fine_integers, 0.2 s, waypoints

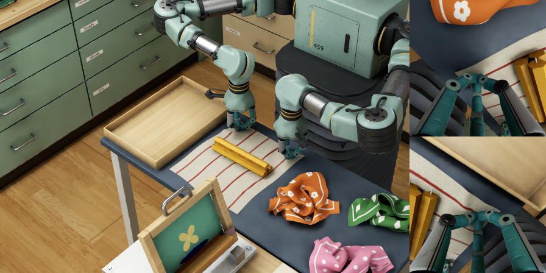R 351 -144 11, 0 0 -100, -100 0 0, 0, tips 0 -5 142, 5 4 143, -5 4 143. L 355 47 16, 0 0 -100, 100 0 0, 0, tips 0 4 148, 5 -4 148, -5 -5 148. Base. Camera 1497 855 1324, -53 -53 -66, -68 73 -5
35130,-14442,1096,22205,-22191,-60,0,0,-496,14241,525,355,14258,-484,369,14281,35541,4719,1643,-22238,-22177,76,0,0,392,14797,532,-448,14793,-475,-465,14804,0,0,0

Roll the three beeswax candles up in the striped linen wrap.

35160,-14437,892,22205,-22188,-61,3132,0,1670,12633,-2300,-1286,11548,2362,-1336,11534,35512,4757,1335,-22230,-22178,80,5736,0,-3143,12024,-3427,1957,10615,3396,1962,10621,-3,-6,-1
